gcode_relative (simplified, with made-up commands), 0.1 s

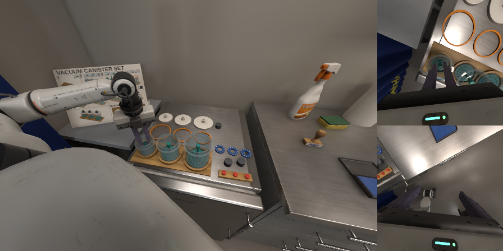R 400 -300 245, 0 0 -100, -11 -99 0, 128. L 282 423 63, 0 0 -100, 88 -48 0, 20. Base. Head 40 42. Camera 134 54 479, 57 48 -67, 64 -76 0

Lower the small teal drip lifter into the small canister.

T2 G91 G1 X0.0 Y0.0 Z0.0 A0.0 B0.0 C0.0 S26.3
